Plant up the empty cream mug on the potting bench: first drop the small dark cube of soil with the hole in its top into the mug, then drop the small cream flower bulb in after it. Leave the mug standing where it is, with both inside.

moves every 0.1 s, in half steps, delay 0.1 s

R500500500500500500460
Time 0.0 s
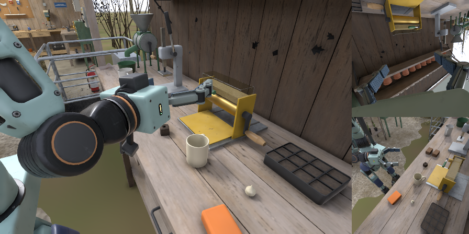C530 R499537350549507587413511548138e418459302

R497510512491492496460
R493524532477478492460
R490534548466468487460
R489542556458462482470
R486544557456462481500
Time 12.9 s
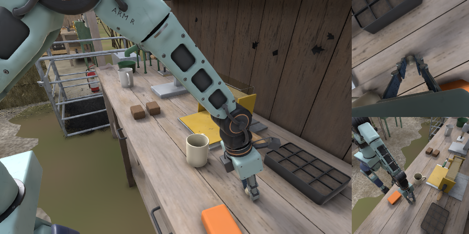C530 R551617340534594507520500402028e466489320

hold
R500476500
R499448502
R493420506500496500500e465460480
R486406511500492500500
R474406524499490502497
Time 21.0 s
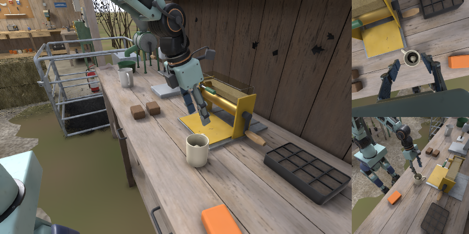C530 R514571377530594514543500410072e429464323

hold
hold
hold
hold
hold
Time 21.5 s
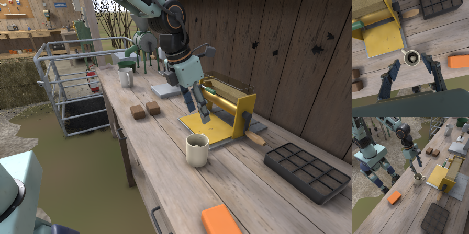C530 R514570377530594514543500410072e429464323

hold
hold
hold
hold
hold
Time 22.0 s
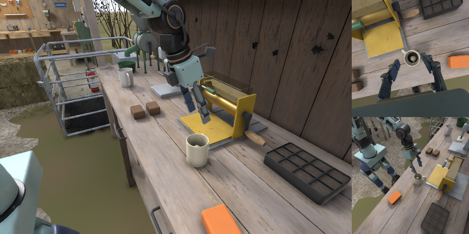C530 R514570377530594514543500410072e429464323

done
